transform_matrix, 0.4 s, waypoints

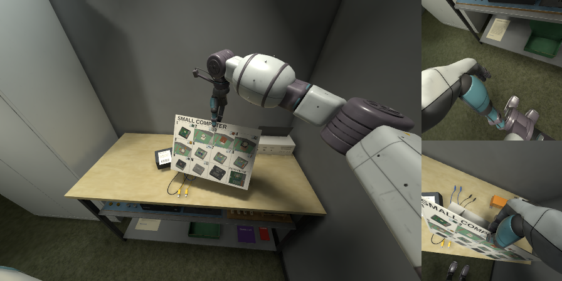R 737 122 1168, -49 4 -87, 86 -11 -49, 0, tips 22 47 153, 30 63 155, 9 64 154. L 139 238 652, -18 -44 -88, -40 -79 47, 119, tips 21 14 152, 30 -130 154, 6 -130 154. Base. Head 12 38. Camera 166 18 1513, 77 17 -61, 21 -98 0
right matrix: 0.118 0.864 -0.490 0.737 0.993 -0.112 0.042 0.122 -0.019 -0.491 -0.871 1.168; gripper: 0.000; thumb: 0.022 0.047 0.153; index: 0.030 0.063 0.155; middle: 0.009 0.064 0.154
left matrix: 0.901 -0.396 -0.178 0.139 -0.433 -0.787 -0.440 0.238 0.034 0.473 -0.880 0.652; gripper: 0.119; thumb: 0.021 0.014 0.152; index: 0.030 -0.130 0.154; middle: 0.006 -0.130 0.154
base: 0.000 0.000 0.000
head: 0.216 0.659

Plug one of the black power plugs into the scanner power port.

right matrix: 0.260 0.840 -0.477 0.718 0.965 -0.233 0.116 0.205 -0.013 -0.491 -0.871 1.168; thumb: 0.028 0.091 0.130; index: 0.028 0.034 0.139; middle: 0.007 0.050 0.146
left matrix: 0.901 -0.396 -0.178 0.138 -0.433 -0.787 -0.441 0.238 0.034 0.474 -0.880 0.651; thumb: 0.021 0.013 0.152
